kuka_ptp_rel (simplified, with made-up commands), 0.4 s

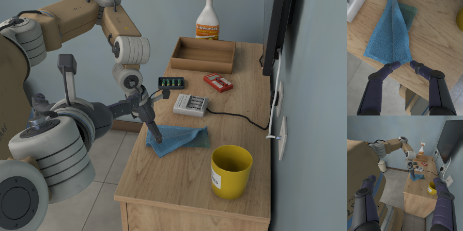R joints 116 41 -87 114 -17 38 -162, 290 10 1283, -23 91 -33, 97 24 -2, 126, tips 0 -74 146, 0 74 147. L joints 93 76 -110 134 -77 -31 -88, 293 440 870, 27 18 -95, 57 -82 0, 20, tips 0 19 146, 0 -18 147. Torso joints 509. Camera 512 -476 1633, -14 79 -59, 98 19 1

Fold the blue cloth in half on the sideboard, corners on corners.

R: PTP_REL {A1 0.05, A2 -0.04, A3 0.03, A4 -0.12, A5 -0.01, A6 0.09, A7 0.04}
L: PTP_REL {A1 -4.37, A2 -1.55, A3 -4.44, A4 -6.54, A5 11.02, A6 -4.13, A7 -9.31}
